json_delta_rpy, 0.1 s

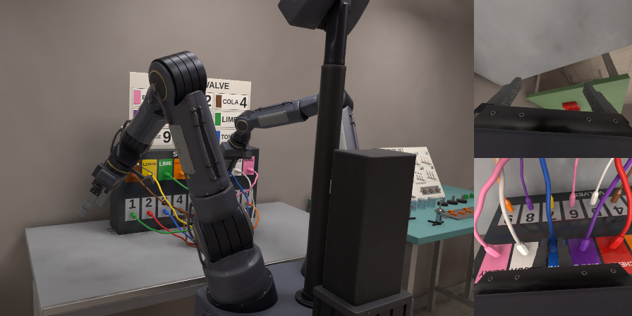R 609 -116 214, 53 0 -85, -1 100 0, 14. L 407 410 175, 28 44 -85, -84 54 0, 110. Base. Camera -673 622 475, 85 -51 -14, -51 -86 5

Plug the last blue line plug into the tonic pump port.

{"right": {"position": {"x": 0.1, "y": 0.5, "z": -0.4}, "grip": 0.00}}
